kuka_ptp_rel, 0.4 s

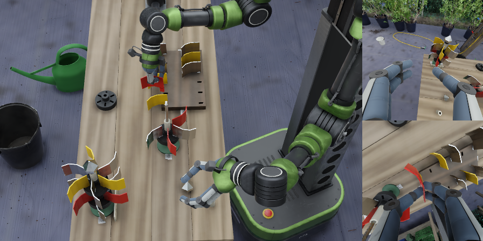R joints 5 4 101 27 -86 132, 499 -220 178, -14 -6 -99, -68 -72 14, 0, tips 0 -5 144, 12 8 146, -12 8 146. L joints 28 13 104 69 -104 47, 622 302 373, 78 -28 -56, -34 -94 0, 40, tips 0 29 145, 12 -28 147, -12 -28 147. Torso joints 790. Base. Camera 873 844 1543, -23 -52 -82, -91 41 -1

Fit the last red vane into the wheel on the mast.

R: PTP_REL {A1 -9.86, A2 4.38, A3 -7.26, A4 -5.13, A5 8.17, A6 12.01}
R: SET_thumb({thumb_x 0.0, thumb_y -0.7, thumb_z 1.1})
L: GRIP(39.5)
